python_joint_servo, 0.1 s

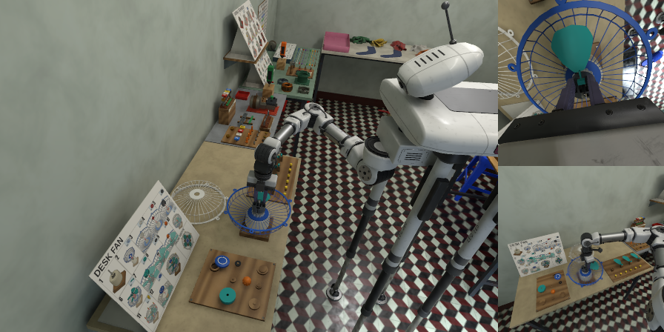R joints 59 99 -88 120 -81 87 -18, 661 10 146, 1 0 -100, -98 20 -1, 24. Torso joints 648. Base. Camera 732 970 1044, -1 -79 -61, -100 -2 5
arm.servo_j([1.033, 1.728, -1.528, 2.090, -1.418, 1.522, -0.311])
arm.gripper.move(0.024)
torso.move(0.648)
base.move(0.000, 0.000, 0.000)

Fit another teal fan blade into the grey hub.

arm.servo_j([1.034, 1.741, -1.506, 2.085, -1.395, 1.535, -0.314])
